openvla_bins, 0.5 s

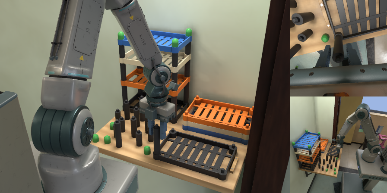R 41 124 1054, 2 88 47, 79 27 -55, 35. Base. Camera 1473, -3 -88 -47

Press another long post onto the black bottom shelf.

123 92 111 128 128 128 81 128 128 128
